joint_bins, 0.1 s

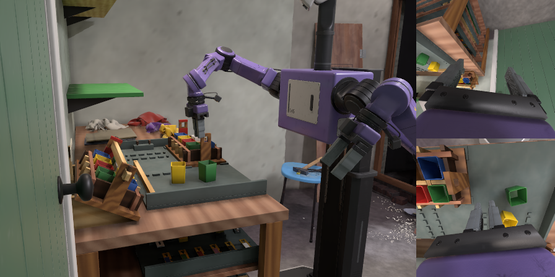R joints 123 39 55 103 -35 -94 72, 475 -174 170, -11 -3 -99, -14 99 -1, 18. L joints 145 138 67 134 -52 -120 21, 340 446 210, 52 -24 -82, 42 91 0, 94. Torso joints 730. Base. Camera 920 1124 470, -34 -91 -23, -94 35 1

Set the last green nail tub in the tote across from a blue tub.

119 115 130 118 128 132 125 48 128 128 128 128 128 128 128 255 128 128 128 128
